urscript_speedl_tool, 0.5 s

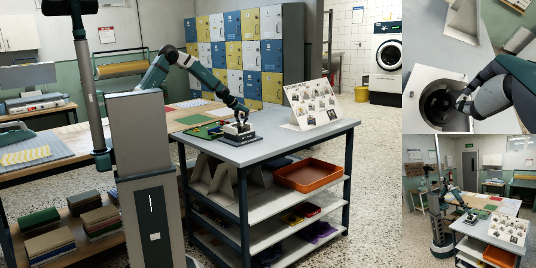R 192 510 1833, -3 97 23, 99 0 15, 4, tips 15 33 124, 16 60 125, 6 44 64. Base. Camera 624, -2 29 96, 100 8 0

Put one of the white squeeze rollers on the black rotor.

speedl(in_tool([-0.006, -0.001, 0.025, 0.00, 0.00, 0.00]), a=5)
rq_move(255)
set_thumb([0.000, 0.000, 0.000])
set_index([0.000, 0.000, 0.000])
set_middle([0.000, 0.000, 0.000])
set_base([0.000, 0.000, 0.000])
